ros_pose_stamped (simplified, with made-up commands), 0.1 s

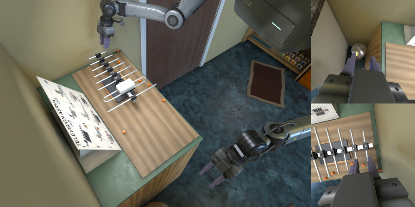R 507 -551 182, 28 6 -96, 22 -98 0, 28. L 371 317 207, 63 11 -77, 17 -99 0, 44. Base. Camera 642 371 967, -25 -48 -84, -91 42 4
right_pose: {position: {x: 0.5072, y: -0.5515, z: 0.1825}, orientation: {x: -0.983, y: -0.108, z: -0.146, w: 0.017}}
right_gripper: {position: 0.0279}
left_pose: {position: {x: 0.3715, y: 0.3170, z: 0.2067}, orientation: {x: -0.937, y: -0.080, z: -0.340, w: 0.029}}
left_gripper: {position: 0.0435}
base: {forward: 0.0000, left: 0.0000, turn_left: 0.000}

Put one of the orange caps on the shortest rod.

right_pose: {position: {x: 0.4638, y: -0.5483, z: 0.1562}, orientation: {x: -0.978, y: -0.107, z: -0.179, w: 0.019}}
left_pose: {position: {x: 0.3713, y: 0.3172, z: 0.2067}, orientation: {x: -0.936, y: -0.080, z: -0.340, w: 0.029}}
base: {forward: 0.0000, left: -0.0001, turn_left: 0.000}
